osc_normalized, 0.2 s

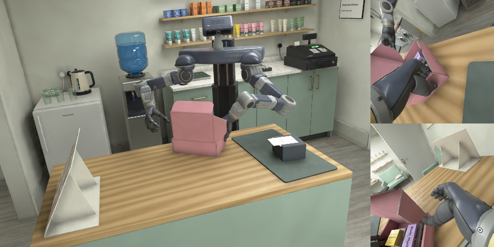R 591 -173 1008, 27 84 -47, 95 -30 0, 63, tips 15 7 125, 21 85 125, 4 86 125, -12 86 121, -27 88 109. L 505 119 904, 24 -5 -97, 18 98 0, 3, tips 15 -37 124, 20 -56 125, 3 -54 125, -13 -53 121, -28 -52 109. Base. Camera 1919 463 1555, -87 -34 -35, -33 94 -8

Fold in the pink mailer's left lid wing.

[0.000, 0.000, 0.000, 0.000, 0.000, 0.000, -0.32, 0.000, 0.000, 0.000, 0.000, 0.000, 0.000, 0.000, 0.000, 0.000, 0.000, 0.000, 0.000, 0.000, 0.000, 0.000, 0.000, 0.000, 0.000, 0.000, 0.000, 0.000, 1.00, 0.000, 0.000, 0.000, 0.000, 0.000, 0.000, 0.000, 0.000, 0.000, 0.000, 0.000, 0.000, 0.000, 0.000, 0.000, 0.000, 0.000, 0.000]
